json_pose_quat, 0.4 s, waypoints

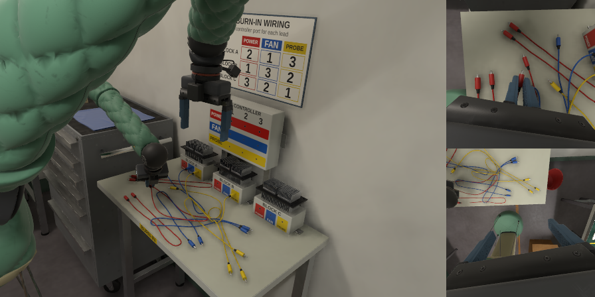R 530 -231 1220, 0 0 -100, 20 -98 0, 110. L 623 191 849, 20 53 -83, 93 -36 0, 11. Base. Camera 69 -782 1476, 64 66 -39, 74 -67 6
{"right": {"position": [0.530, -0.231, 1.220], "rotation": [0.000, -0.995, -0.101, -0.001], "gripper": 0.110}, "left": {"position": [0.623, 0.191, 0.849], "rotation": [0.168, -0.787, -0.543, -0.243], "gripper": 0.011}, "base": [0.000, 0.000, 0.000]}

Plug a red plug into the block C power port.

{"right": {"position": [0.530, -0.233, 1.220], "rotation": [0.001, -0.995, -0.101, 0.000]}, "left": {"position": [0.676, 0.052, 0.887], "rotation": [0.114, -0.886, -0.355, -0.276], "gripper": 0.000}}
